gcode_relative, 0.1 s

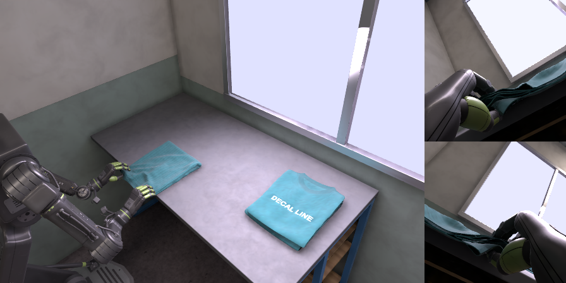R 449 -106 14, 91 14 -40, 41 0 91, 6, tips 16 39 122, 21 60 125, 4 61 124, -13 57 122, -28 58 109. L 453 96 10, 90 -14 -41, -42 2 -91, 6, tips 16 -40 122, 21 -61 125, 4 -62 125, -12 -58 122, -28 -58 109. Base. Camera 13 -1119 1061, 51 62 -60, 73 -68 -7

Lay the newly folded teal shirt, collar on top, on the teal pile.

T1 G91 G1 X0.3 Y-0.2 Z8.3 A0.0 B0.0 C0.0 S0.0
T2 G91 G1 X0.0 Y-0.3 Z8.1 A-0.1 B0.3 C0.0 S0.0
